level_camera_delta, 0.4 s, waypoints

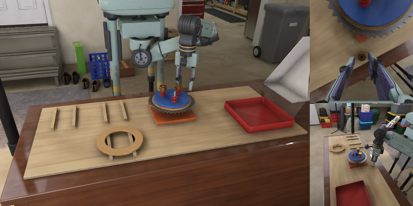R 128 458 947, 0 100 0, -95 0 30, 34. Base. Camera 520, 0 50 87, 100 -1 0

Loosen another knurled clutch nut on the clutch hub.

R493446481500605500500 B500500500
